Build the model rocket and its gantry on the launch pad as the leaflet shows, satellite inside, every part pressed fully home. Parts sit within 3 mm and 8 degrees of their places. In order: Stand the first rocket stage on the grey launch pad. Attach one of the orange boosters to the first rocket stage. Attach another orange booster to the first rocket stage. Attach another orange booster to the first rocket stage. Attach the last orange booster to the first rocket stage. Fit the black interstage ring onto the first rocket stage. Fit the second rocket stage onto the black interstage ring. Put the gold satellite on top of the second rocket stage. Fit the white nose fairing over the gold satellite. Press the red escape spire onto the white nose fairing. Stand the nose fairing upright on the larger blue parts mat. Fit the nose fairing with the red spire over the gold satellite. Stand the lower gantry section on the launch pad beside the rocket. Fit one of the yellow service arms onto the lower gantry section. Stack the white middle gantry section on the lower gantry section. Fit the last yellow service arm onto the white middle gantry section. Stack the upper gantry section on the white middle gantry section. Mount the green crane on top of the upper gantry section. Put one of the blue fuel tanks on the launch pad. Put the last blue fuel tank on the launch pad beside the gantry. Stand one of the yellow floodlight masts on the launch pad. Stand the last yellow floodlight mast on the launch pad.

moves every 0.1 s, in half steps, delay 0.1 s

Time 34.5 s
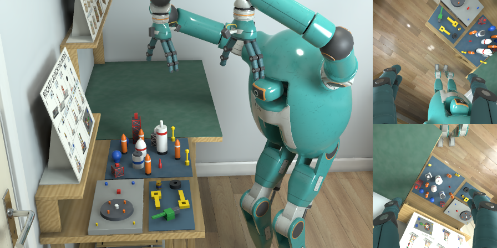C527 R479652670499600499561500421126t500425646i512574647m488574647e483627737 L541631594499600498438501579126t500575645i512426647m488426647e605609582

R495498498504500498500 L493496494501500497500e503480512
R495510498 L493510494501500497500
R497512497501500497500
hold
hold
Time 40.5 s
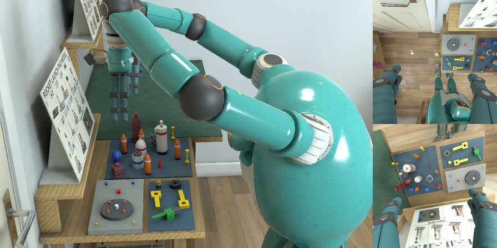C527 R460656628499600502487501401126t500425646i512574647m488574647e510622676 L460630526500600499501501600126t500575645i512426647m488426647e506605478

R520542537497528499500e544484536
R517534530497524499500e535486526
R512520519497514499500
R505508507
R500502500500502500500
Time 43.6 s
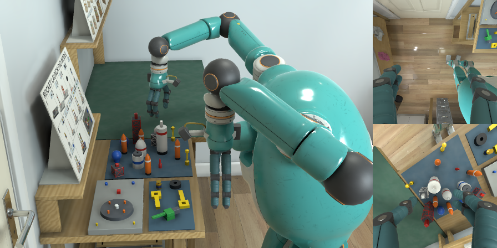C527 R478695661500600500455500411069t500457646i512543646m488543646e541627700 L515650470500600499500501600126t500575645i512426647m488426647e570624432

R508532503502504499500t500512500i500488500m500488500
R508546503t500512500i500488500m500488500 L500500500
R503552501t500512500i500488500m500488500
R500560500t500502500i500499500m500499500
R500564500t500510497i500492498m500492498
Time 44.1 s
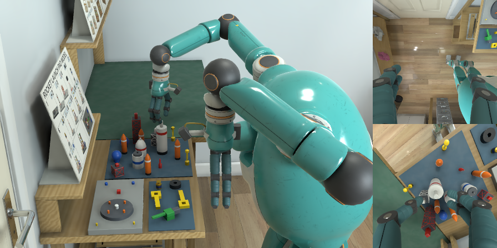C527 R479704662501600501454501411044t500469646i512530647m488530647e541629701 L516650470500600499500501600126t500575645i512426647m488426647e570624432

R500552500t500504500i500497500m500497500
R500532500t500505500i500496500m500496500e489502496
R500514500t500504500i500498500m500497500e497500499
Rt500518493i500487496m500487496
Rt500529486i500478492m500477492
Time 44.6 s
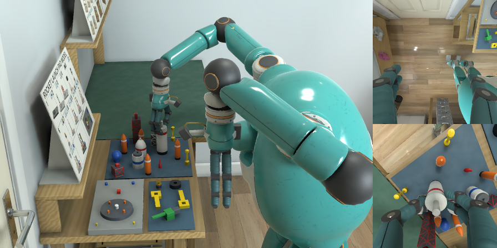C527 R479715662500600500454501411034t500475646i512526646m488526646e538632700 L516650470500600499500501600126t500575645i512426647m488426647e570624432

hold
Rt500527488i500478493m500477492
Rt500526489
R500500500t500525489
Ri500479493m500478493
R500496500
R500474500t500524490
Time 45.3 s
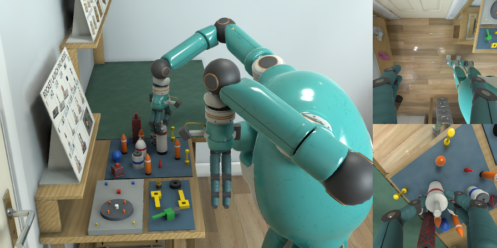C527 R479715662500600500454500411030t500477644i512525646m488525646e538632700 L516650470500600499500501600126t500575645i512426647m488426647e570624432

R499444498
R499410498
R497388493
R488390466e486472488
R477406436497500499500e458474479
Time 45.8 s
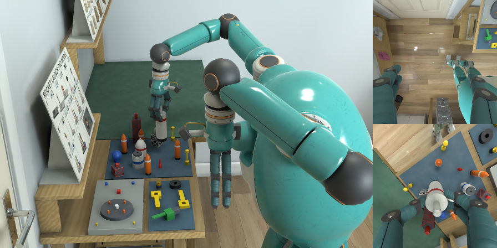C527 R479698661500600500454500411030t500477644i512525646m488525646e541628700 L516650470500600499500501600126t500575645i512426647m488426647e570624432

R467442408i500480494e432484464
R460480389m500479494e412496453
R456496379t500523491e404498439
R458506379m500479493e408502433
R460508378499498503500e413502424
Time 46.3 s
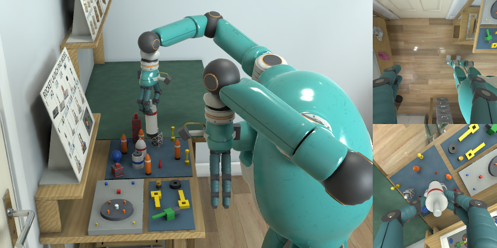C527 R470684636501600500454500411030t500477644i512525646m488525646e523624689 L515650470500600499500501600126t500575645i512426647m488426647e570624432

R460508378
R458508379t500522491i500482494m500481493
R457508381
R459508380t500521492i500483495m500481494e438506396
R460508378m500482494e446504390
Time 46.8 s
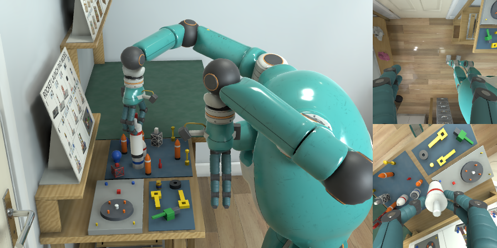C527 R459687604500600500454500411031t500477644i512524646m488525646e501626666 L515650470500600499500501600126t500575645i512426647m488426647e570624432

R458510379e457506386
R460514382498498501500
R464536396
R469562413
R481566445499500503500
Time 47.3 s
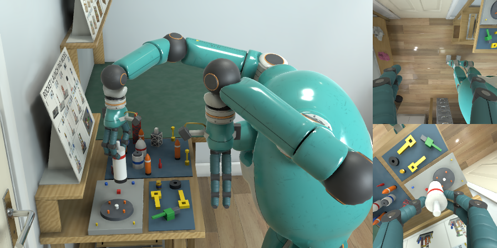C527 R449691572501600499455500411031t500477644i512524646m488525646e490630635 L516650470500600499500501600126t500575645i512426647m488426647e570624432

R490556478
R497534497
hold
hold
hold
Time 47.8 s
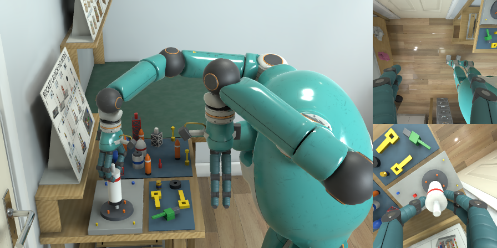C527 R446703564500600499455499411031t500477644i512524646m488525646e488638627 L516650470500600499500501600126t500575645i512426647m488426647e570624432

R504506498
R506510498
R504512498
R500510500
R500514500
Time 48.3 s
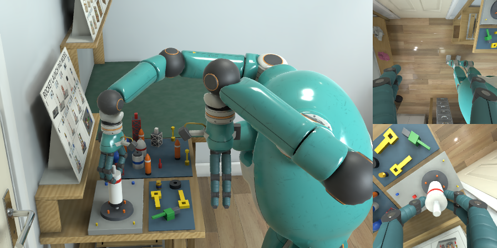C527 R447705564499600499455499411031t500477644i512524646m488525646e488638627 L515650470500600499500501600126t500575645i512426647m488426647e570624432

R500514500
hold
R500502500
hold
hold
R500510500e499498498
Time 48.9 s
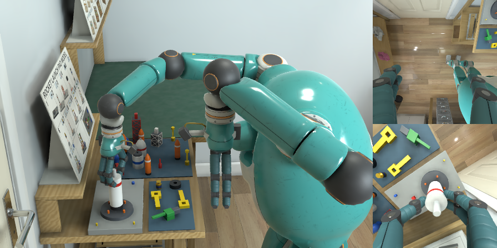C527 R447707564500600499455499411031t500477644i512524646m488525646e488640627 L516650470500600499500501600126t500575645i512426647m488426647e570624432

R500520500
R500524500
R501528502
R501528502
R500522500t500522492
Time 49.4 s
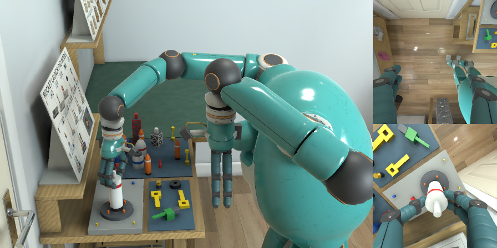C527 R447709564499600499455498411030t500477644i512524646m488525646e488640627 L516650470500600499500501600126t500575645i512426647m488426647e570624432

R500506500t500523490i500482494m500481494
R500492500t500524490i500481494m500480494
R500488500
hold
hold
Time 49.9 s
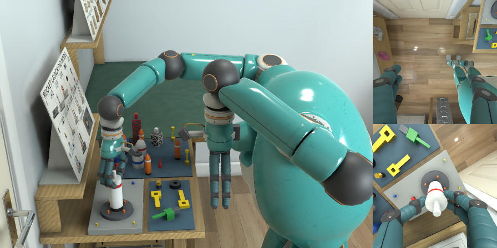C527 R447709564500600499455499411030t500477644i512524646m488525646e488640627 L515650470501600499501501600126t500575645i512426647m488426647e570624432

hold
R500496500t500518494i500486496m500485496
R500500500t500506498i500495499m500495499
Rt500499500i500501500m500501500
Rt500498500i500502500m500502500
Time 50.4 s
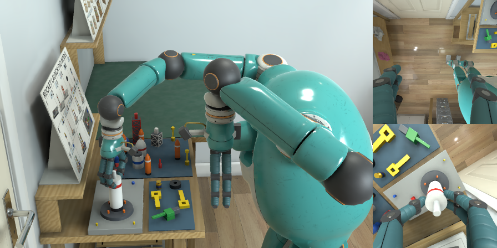C527 R447708564499600499455499411032t500476645i512525646m488525647e488640627 L516650470500600499500501600126t500575645i512426647m488426647e570624432

Rt500497500i500503500m500503500
Rt500497500i500504500m500504500
Rt500494500i500505500m500505500
hold
Ri500503500m500502500
hold
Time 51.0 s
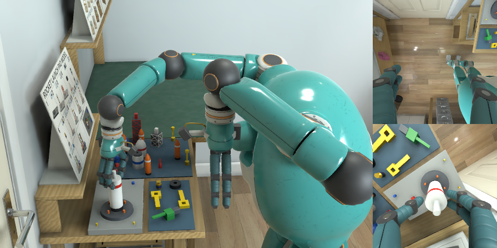C527 R447708564499600499455499411046t500468645i512531646m488532647e488640627 L516650470500600499500501600126t500575645i512426647m488426647e570624432

Rt500499501
hold
R500486500t500504500i500495500m500495500
R500458500t500504500i500497500m500497500
R504426509t500515496i500489498m500488498
R512404528t500504499i500497499m500497499e510440528
R521422558t500513496i500489497m500489497
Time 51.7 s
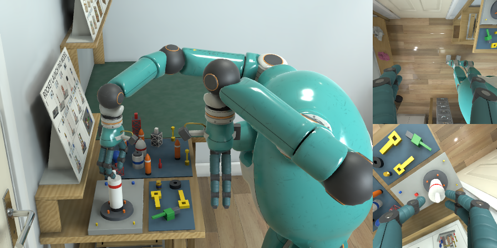C527 R447697565499600499455499411032t500476644i512525646m488525646e488636628 L515650470500600499500501600126t500575645i512426647m488426647e570624432

R534470594502502499500t500495502i500503501m500503501
R541520615
R540542618e533508616
R540550618i500502501e539512610
R542550617501502497500e547514604
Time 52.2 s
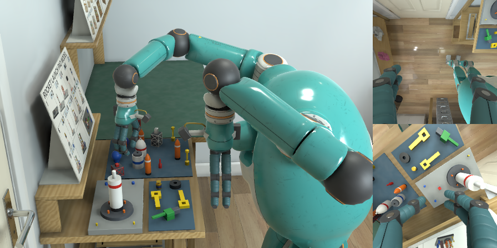C527 R456696592499600500454499411036t500473645i512526646m488526646e494630654 L515650471500600499500501600126t500575645i512426647m488426647e570624432

R544554616e550520596
R540552611e558514588
R535558596
R524546566502500499500
R514536537
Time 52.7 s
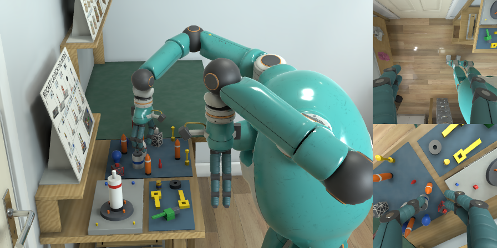C527 R467710621500600500453500412037t500473645i512527647m488526646e508634679 L516650471500600499500501600126t500575645i512426647m488426647e570624432

R504516514
hold
hold
hold
R500518500t500508500i500491500m500492500
R500536500t500512500i500488500m500488500
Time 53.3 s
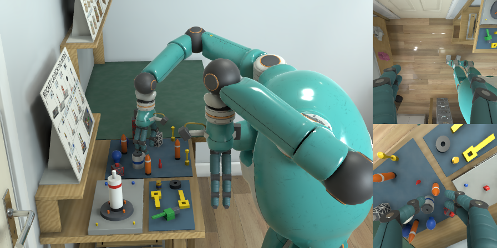C527 R468713624500600500454501411037t500473645i512527647m488526646e510636682 L516650470500600499500501600126t500575645i512426647m488426647e570624432

R500550500t500512500i500488500m500488500
R500552500t500504499i500497499m500497499
R500542500t500514494i500488496m500489496
R500524500t500502499i500498499m500498499
R500512500t500513495i500489497m500489497
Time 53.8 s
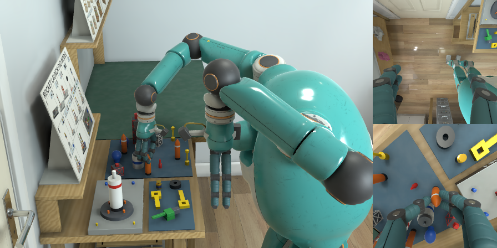C527 R468725624501600500454501411013t500485644i512515646m488515646e509642681 L515650470500600499500501600126t500575645i512426647m488426647e570624432

R503510501499500498500t500523489i500482493m500481493
Rt500532481i500476488m500474488
Rt500530482i500478489m500476488
R500504500t500528483i500479490m500477489
Rt500527485i500480491m500477490
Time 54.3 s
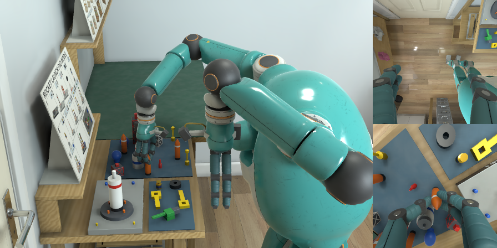C527 R468726624501600500454500411008t500487644i512512645m488514645e509642681 L516650470500600499500501600126t500575645i512426647m488426647e570624432

R500500500t500526486i500481491m500478490
R499482494t500525486
R495456485e494474492
R489432459e483464477
R486422432500498500500
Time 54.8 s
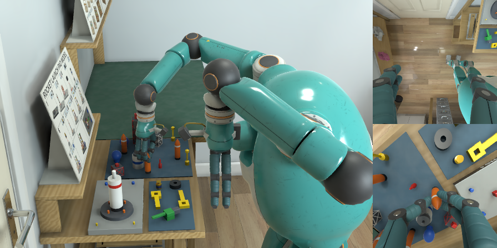C527 R467721622501600500454500411008t500487644i512512645m488514646e508640680 L515650471500600499501501600126t500575645i512426647m488426647e570624432

R480422413
R478430405500498500500
R479434400t500524487i500482492m500479491
R478434398500498500500e463468416
R479436400500496500500
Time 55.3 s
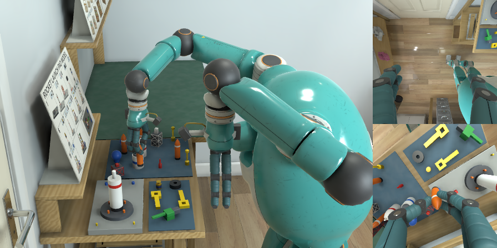C527 R462702599501600500455500411008t500487644i512512645m488514646e498633664 L515650470500600499500501600126t500575645i512426647m488426647e570624432

R477434401
R479436400498498501500
R477440401498498501500t500523488
R478466398498498501500
R479500402498496501500e489504400
